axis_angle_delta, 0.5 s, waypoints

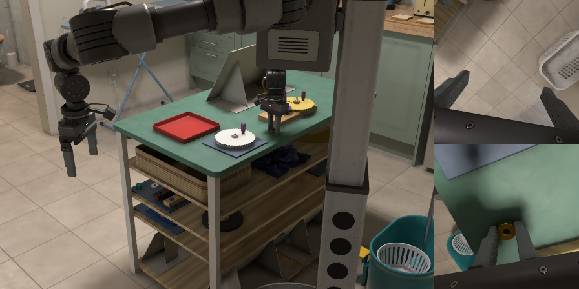R 159 -484 16, 0 0 -100, 80 -60 0, 25. L 558 300 233, 0 0 -100, 0 100 0, 110. Base. Camera -56 1351 846, 21 -87 -44, -97 -23 -1

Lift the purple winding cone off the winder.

right position: 0.0 0.1 0.0; gripper: 4.0
left position: 0.0 -0.1 0.0
base: 0.0 0.0 0.0
